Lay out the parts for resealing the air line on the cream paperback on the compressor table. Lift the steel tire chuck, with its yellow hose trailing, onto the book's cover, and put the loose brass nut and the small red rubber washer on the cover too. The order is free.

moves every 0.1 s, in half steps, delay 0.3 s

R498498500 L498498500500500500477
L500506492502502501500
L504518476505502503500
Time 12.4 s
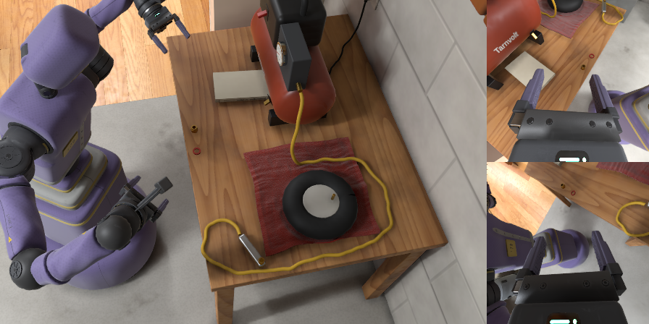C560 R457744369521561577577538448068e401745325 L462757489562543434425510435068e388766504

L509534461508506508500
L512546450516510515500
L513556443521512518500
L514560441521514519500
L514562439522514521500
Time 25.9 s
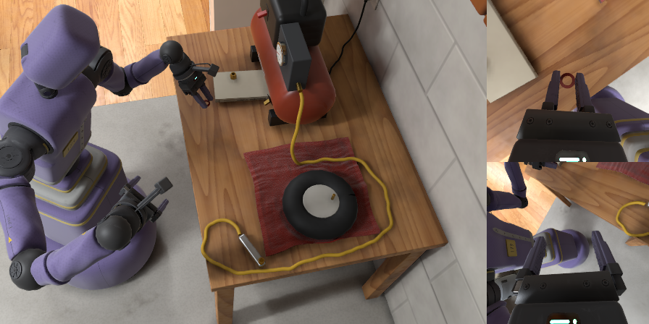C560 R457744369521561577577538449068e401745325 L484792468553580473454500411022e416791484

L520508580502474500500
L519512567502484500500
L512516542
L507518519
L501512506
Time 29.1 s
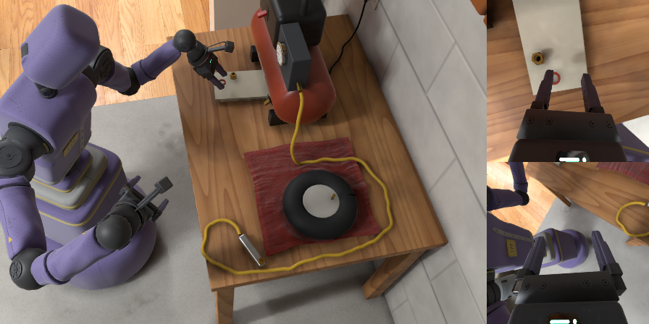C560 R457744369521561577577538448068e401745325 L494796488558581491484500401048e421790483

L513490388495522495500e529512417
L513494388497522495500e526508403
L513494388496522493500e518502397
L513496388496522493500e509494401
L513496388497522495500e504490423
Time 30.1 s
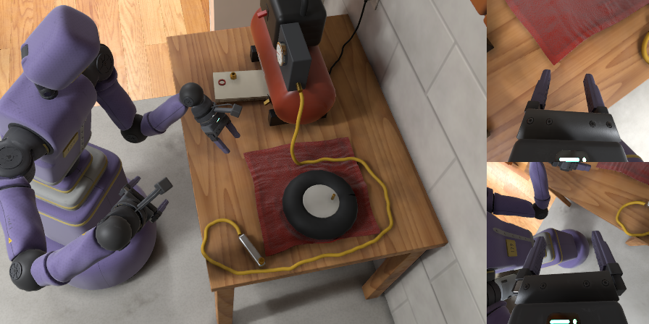C560 R457744369521561577577538448068e401745325 L502792427558574466451499413049e431793443

L512500392494522493500e518480473
L512500392494522493500e523478476
L513502394495520495500e526472471
L513504394495518495500
L513504396497518495500
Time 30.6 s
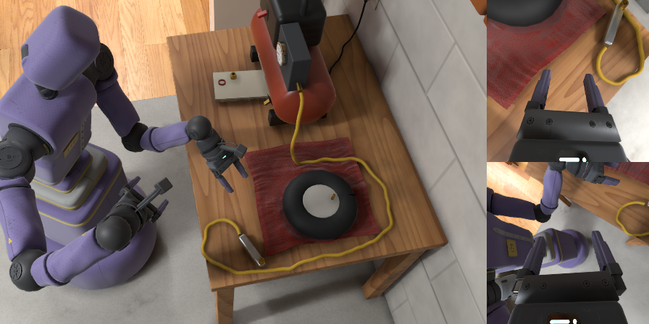C560 R457744369521561577577538448068e401745325 L506792396554570452434499425049e434788433

L510506409497512497500
L510510425498506499500
L507514453
L505518478
L501512496
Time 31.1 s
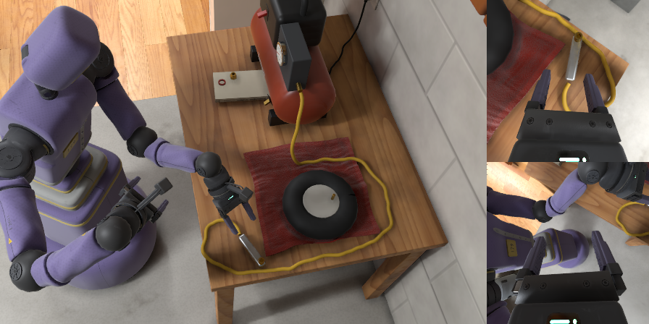C560 R457744369521561577577538448068e401745325 L510793367549566443424501435049e440779424

L499504502
hold
hold
hold
hold
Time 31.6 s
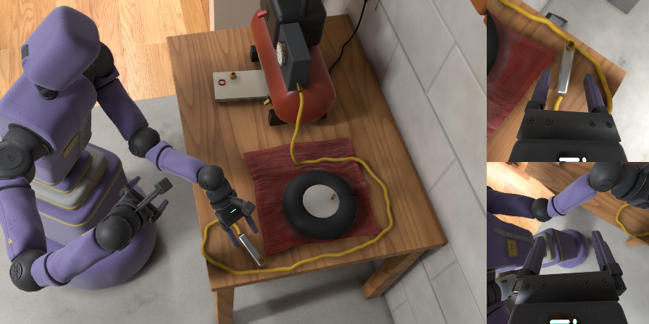C560 R457744369521561577577538449068e401745325 L512796362549566443423501436049e443775421

L497498505
L498498507
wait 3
L501516498
L507534494498500500500
L507540494
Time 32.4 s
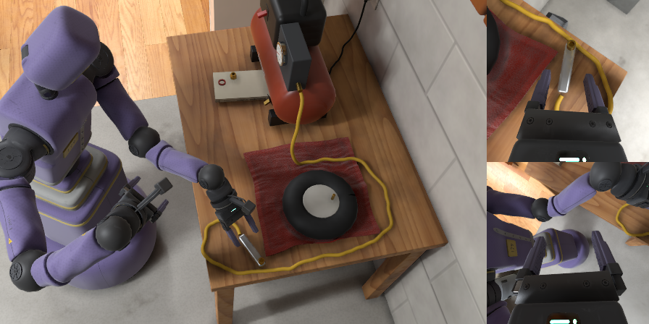C560 R457744369521561577577538449068e401745325 L512796362549566443423500436049e443775421

L505538495
L501530498
L500518502
hold
L497500505
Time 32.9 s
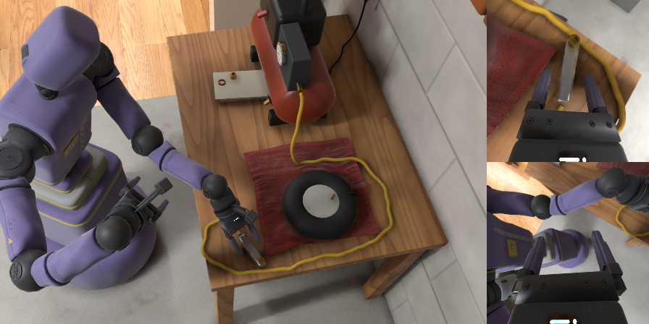C560 R457744369521561577577538449068e401745325 L514806360548566442423500436049e445773421

L495498503500498500460
L495496503500498500460
L497496503500500500460
L497496505500500500462
hold
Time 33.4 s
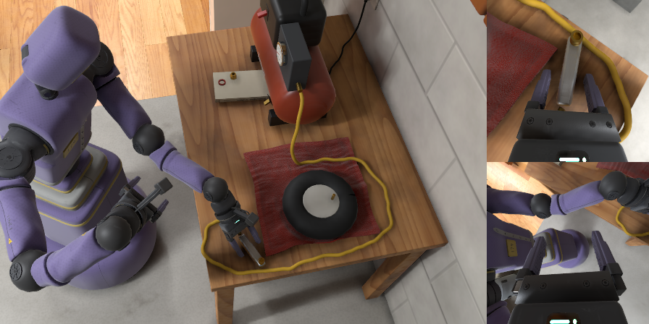C560 R457744369521561577577538449068e401745325 L514808360549566443424500435045e446772421

hold
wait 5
L495474505
L492448508
L490422511
L491402513e506492499
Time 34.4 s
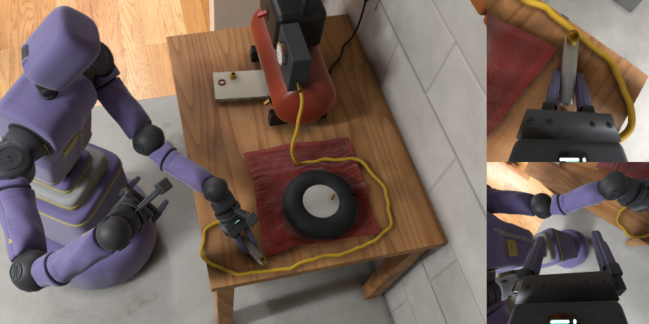C560 R457744369521561577577538449068e401745325 L514808360549566443424500435021e446772421

L489394521
L486396536
L483408558498496500500
L482428577500488500500
L482456595500478500500
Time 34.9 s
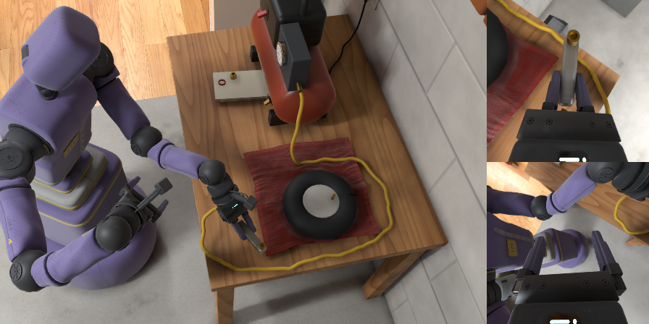C560 R457744369521561577577538449068e401745325 L512787363549566443424500435021e444772420

L485482605500470500500
L485504607500464500500e481538530
L485518607500462502500e477540532
L485526607500462502500e473538531
L485528607500460502500e468536530
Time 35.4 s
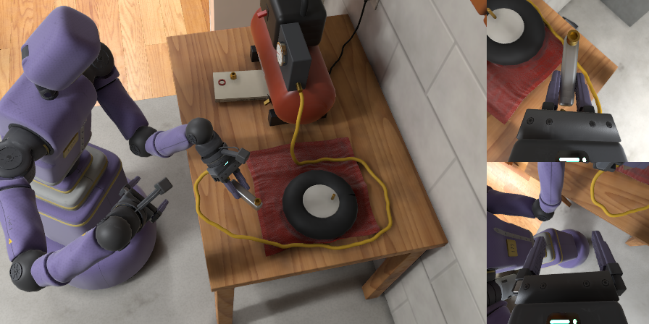C560 R457744369521561577577539449068e401745325 L508771385557565450435500424021e442777423

L485528607502460500500
L483526607502462500500
L484524609500462502500
L484522609500460502500e472516513
L482520610500460500500e475512508
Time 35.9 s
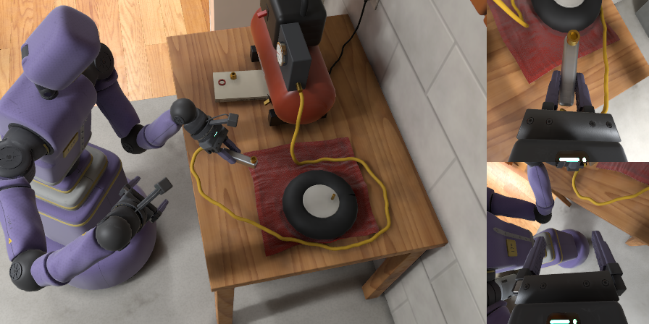C560 R457744369521561577577538449068e401745325 L504777413571565474466499406021e433788432

L480516612502460500500e480510511
L482514610502462501500e488506511
L480514610500462502500e495504512
L480512612500460500500e501504512
L480510612502460500500e507502513
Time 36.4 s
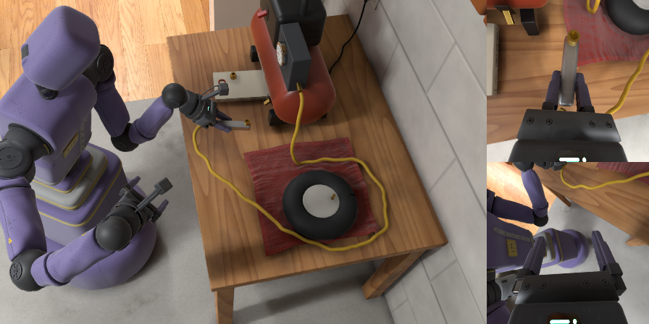C560 R457744369521561577577538449068e401745325 L499783443575566501502499400021e425793436

L482510612502462501500e515500513
L486512611500462502500e522498513
L500520609500464500500e531496515
L516530599502470500500e536492514
L536536563502480500500e538486497
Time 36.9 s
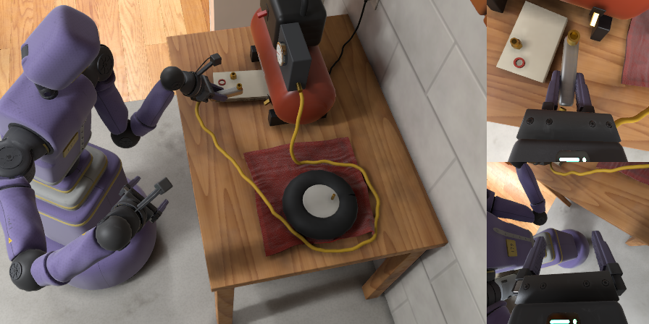C560 R457744369521561577577538449068e401745325 L494787473570566528538499407021e426794440

L551534522500490500500e536478481
L545526497e529478476
L530514488e518484479
L513506493e509492487
L503500497
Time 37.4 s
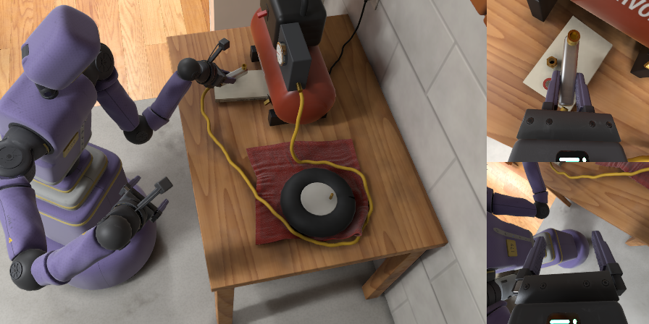C560 R457744369521561577577538448068e401745325 L501795493561567543558499419021e435791441

hold
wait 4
L498498499
hold
hold
hold
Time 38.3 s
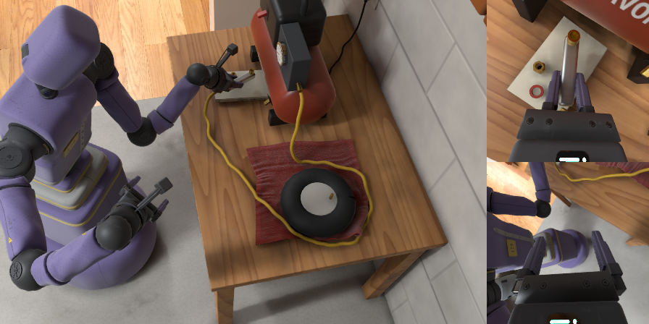C560 R457744369521561577577538448068e401745325 L506797491561567543558499419021e437789438

L514508505
L527516508e519490502
L531520507e522486497
L528522505e520488497
L517518504e512492499
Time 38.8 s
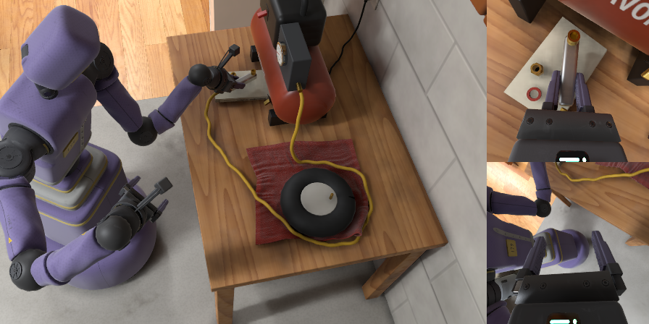C560 R457744369521561577577538448068e401745325 L508799491561567543558499419021e438788438

L505514503500500500514e504498499
L500508500
L498504500500500500500
hold
hold
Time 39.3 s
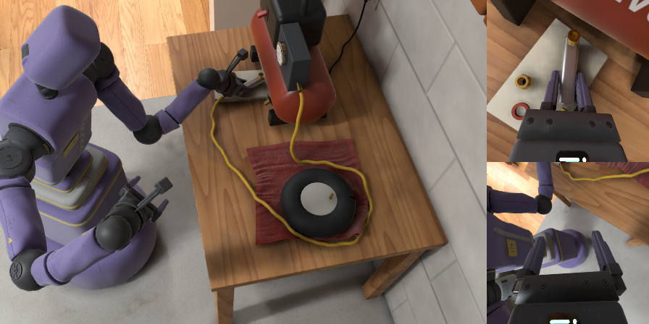C560 R457744369521561577577538448068e401745325 L513804492561567543558499419031e442786438

hold
L496484499e509488487
L489464497500500500533e515478476
L477446489
L463434484
L452432481
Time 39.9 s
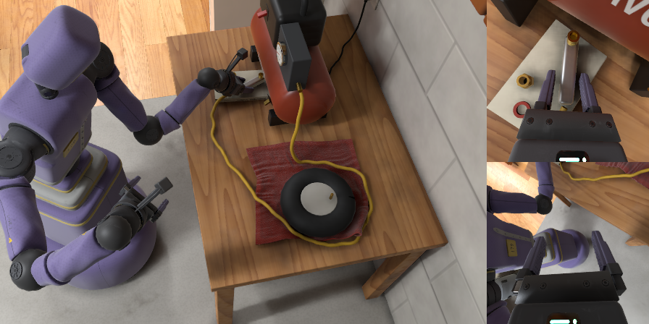C560 R457744369521561577577538448068e401745325 L513802492561566543558500419035e442785437

L446436480
L448446482
L455460484
L467472490
L478482493
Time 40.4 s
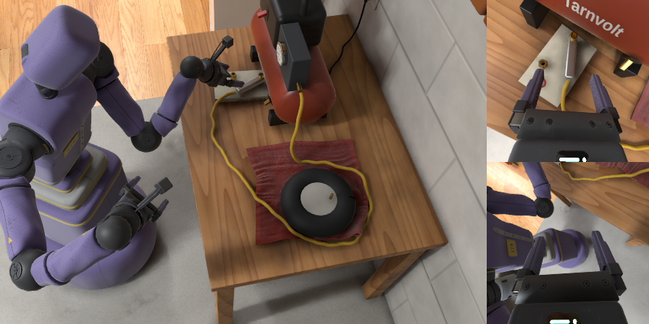C560 R457744369521561577577538449068e401745325 L501785487561566543558500419068e442781429

hold
hold
hold
hold
hold
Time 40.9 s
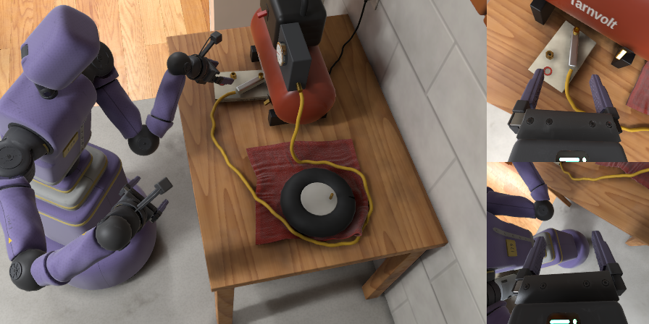C560 R457744369521561577577538449068e401745325 L495779484561566543558500419068e441779425

hold
hold
hold
hold
hold
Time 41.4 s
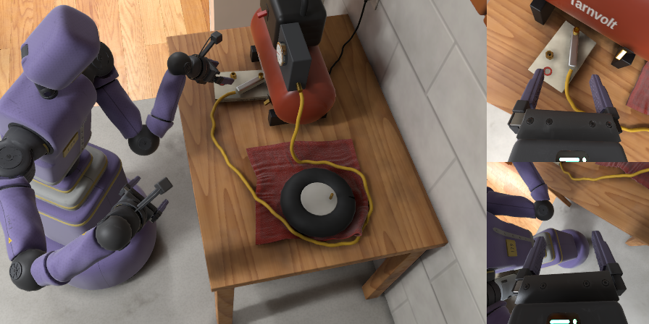C560 R457744369521561577577538449068e401745325 L495779484561566543558500419068e441779425

hold
hold
hold
hold
hold
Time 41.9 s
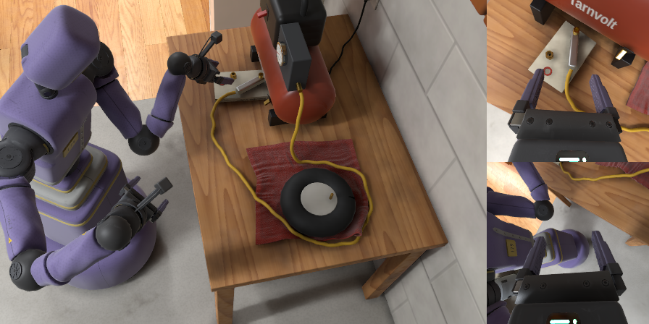C560 R457744369521561577577538449068e401745325 L495779484561566543558500419068e441779425

done
